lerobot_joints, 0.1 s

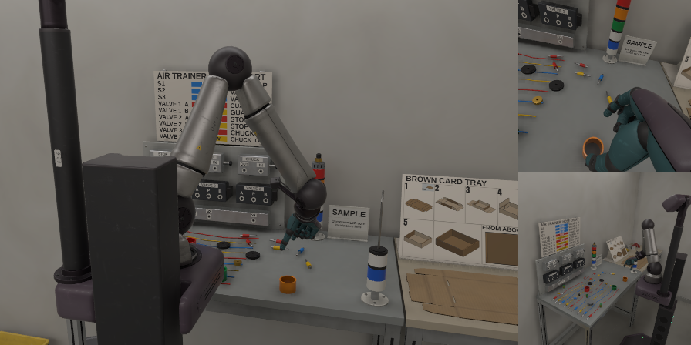R joints 38 29 -26 122 80 55 -100, 363 -226 159, 11 41 -91, 96 -27 0, 41, tips 15 8 125, 15 85 126, 6 44 74, -10 40 66, -21 39 59. Torso joints 761. Base. Camera -801 -381 641, 95 20 -24, 21 -98 1
{"j1.pos": 37.6, "j2.pos": 28.9, "j3.pos": -26.3, "j4.pos": 122.3, "j5.pos": 80.1, "j6.pos": 54.9, "j7.pos": -99.8, "grip.pos": 43, "thumb_x.pos": 15.1, "thumb_y.pos": 8.1, "thumb_z.pos": 124.7, "index_x.pos": 14.9, "index_y.pos": 85.4, "index_z.pos": 126.0, "middle_x.pos": 6.1, "middle_y.pos": 43.7, "middle_z.pos": 73.7, "ring_x.pos": -9.8, "ring_y.pos": 40.4, "ring_z.pos": 66.1, "little_x.pos": -21.2, "little_y.pos": 39.0, "little_z.pos": 59.3, "t1.pos": 761.3, "forward.pos": 0.0, "left.pos": 0.0, "turn_left.pos": 0.0}

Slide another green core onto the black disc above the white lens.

{"j1.pos": 30.9, "j2.pos": 27.9, "j3.pos": -20.9, "j4.pos": 126.5, "j5.pos": 85.3, "j6.pos": 49.5, "j7.pos": -102.8, "grip.pos": 43, "thumb_x.pos": 15.1, "thumb_y.pos": 8.0, "thumb_z.pos": 124.7, "index_x.pos": 14.9, "index_y.pos": 85.3, "index_z.pos": 126.0, "middle_x.pos": 6.2, "middle_y.pos": 43.8, "middle_z.pos": 73.4, "ring_x.pos": -9.8, "ring_y.pos": 40.6, "ring_z.pos": 66.1, "little_x.pos": -20.9, "little_y.pos": 39.0, "little_z.pos": 59.3, "t1.pos": 761.3, "forward.pos": 0.0, "left.pos": -0.1, "turn_left.pos": 0.0}
